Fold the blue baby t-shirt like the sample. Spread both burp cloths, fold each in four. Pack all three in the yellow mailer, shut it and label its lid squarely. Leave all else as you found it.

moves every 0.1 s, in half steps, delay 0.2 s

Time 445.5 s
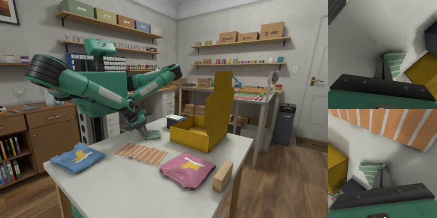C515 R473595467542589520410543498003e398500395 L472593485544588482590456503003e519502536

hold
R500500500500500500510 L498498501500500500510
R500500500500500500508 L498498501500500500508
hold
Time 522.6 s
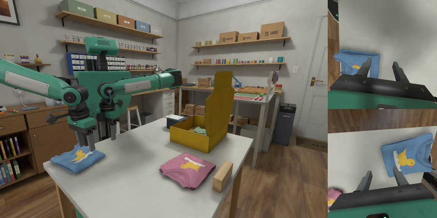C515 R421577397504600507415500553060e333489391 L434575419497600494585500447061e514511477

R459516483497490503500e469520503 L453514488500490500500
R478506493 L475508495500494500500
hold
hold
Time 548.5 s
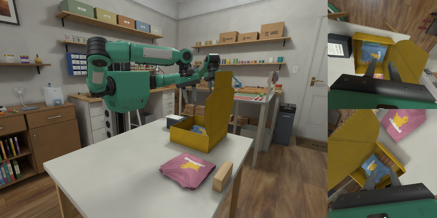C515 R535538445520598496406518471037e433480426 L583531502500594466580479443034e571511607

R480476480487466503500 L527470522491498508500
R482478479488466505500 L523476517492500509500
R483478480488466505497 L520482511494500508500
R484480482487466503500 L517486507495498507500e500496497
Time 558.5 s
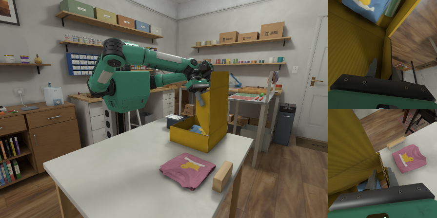C515 R551541435530582452415500447028e445480433 L590540483554582482531500595028e569505587

R485498495501468502506 L499498514500532500506
R486500496500466500500 L501498513500532500500
R488500495500468500500 L501500513500532500500
R490498495500480500500 L502498509500520500500
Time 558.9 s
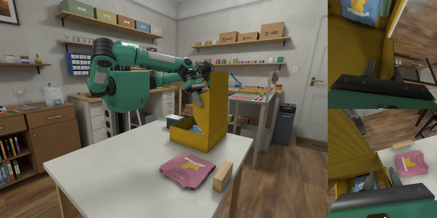C515 R548541434540583460430500429040e437481428 L591540486548582470553500585041e570506596

L500496506500508500500
hold
hold
hold
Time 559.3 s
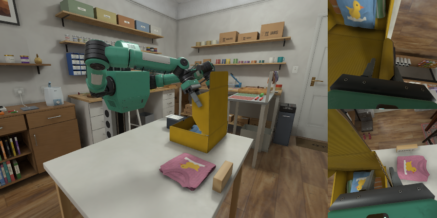C515 R547541433547582468444500417040e432483424 L591540488542582462567500574040e571508601

hold
L497498500
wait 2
R496498498500492500513 L500498503500506500513
R492498497500484500526 L500498506500514500526
R490500495500482500500 L501498507500518500500
R492500497500482500514 L501498507500518500517
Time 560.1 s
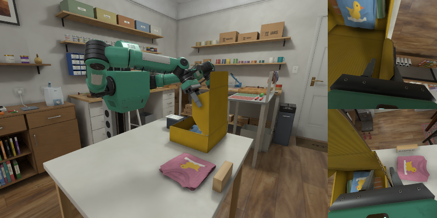C515 R547541433547583469446500416052e432484424 L591540488541583461569500573042e571509601

R492500497500482500500 L502498509500518500500
R492498497500484500500 L502498509499516498500
R495498497500490500500 L500498506499510498500
L497498503500504500500
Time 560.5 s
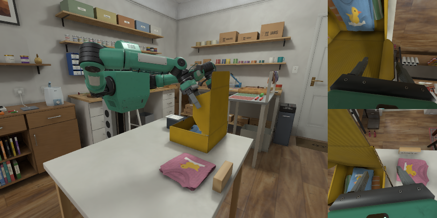C515 R545541432551582476457500409080e428486421 L592540489536583456578500563080e571510605

R497498500
hold
L497494503
L492480509e498490504
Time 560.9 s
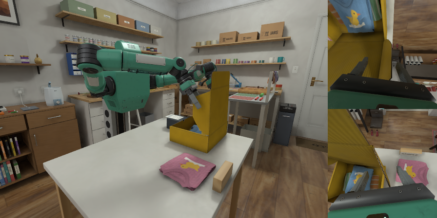C515 R545541431552583478462500408080e426487420 L592540490534582454580500559080e571511607

L486464517e496482511
L480450526e495476512
L478444530
L477448528
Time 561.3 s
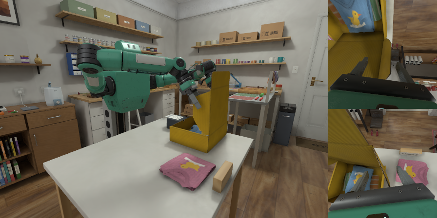C515 R545541431552583478461500408080e426487420 L591537491534582454580500559080e571509608

L480458526502502499497
L484472522505514493500
L485480519509526486495
L485484519512532484500
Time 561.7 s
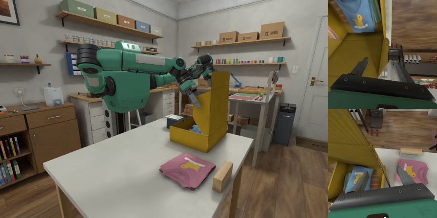C515 R545541431552582478461500408080e426487420 L587527497534582454580500559080e570505613

L485486519514532483497
L486488517514532483500
L488488516514532483497
L488488516512532484500
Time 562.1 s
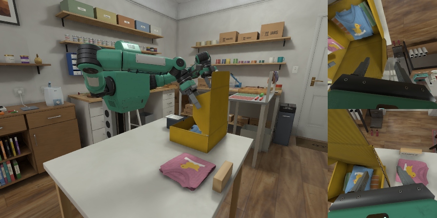C515 R545541431552583478461500408080e426487420 L584523502533582454590486540071e569504616

L488488516511532482497e496492511
L489490515513532481500
L491492514514532483500
L491494511512532484500
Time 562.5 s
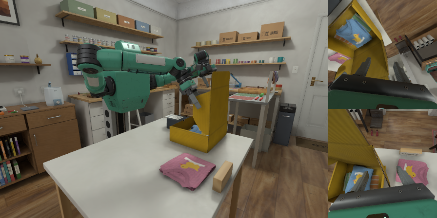C515 R545541431552583478461500408080e426487420 L582521505533582454594471516065e569503619

L492494509512532484495
L494496505513530481500
L495496504513530481500
L496496501513532481500
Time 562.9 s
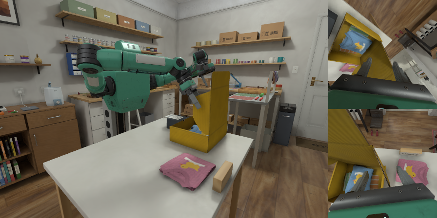C515 R545541431552583478461500408080e426487420 L580520507533583454591459491060e568502621

L497498503512534484500
L497498500512532484500e499494498
L498498501513532481500
L497496500513532481500
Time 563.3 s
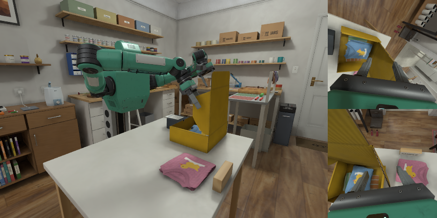C515 R545541431552583478461500408080e426487420 L580520508533583454579449466060e568502621

L497498500514532483500
L497498500514532483500
L498498501511532482500
L498498501511532482500
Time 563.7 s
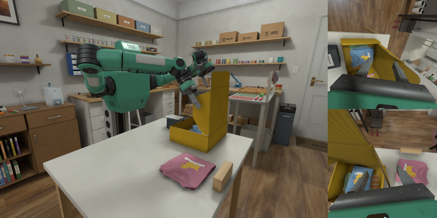C515 R545541431552583478461500408080e426487420 L580519508533583455561444444060e568501621

L498498501513532481500
L497498500514532483500
L497498500514534483500
L497498500513534481500e500498497
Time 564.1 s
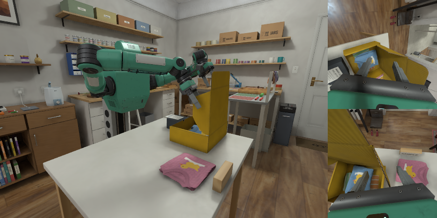C515 R545541431552583478461500408080e426487420 L580519508533582454538444427060e568502622

L497498503511532482500
L497498503510530481500
L497498500510530478500
L497498500510532478500
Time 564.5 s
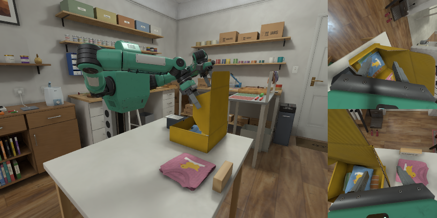C515 R545541431552583478461500408080e426487420 L580520508533583454515448416060e568501622

L497498500510532478500e498496504
L498498501510532478500
L497496503510530478500
L497498503510530478500
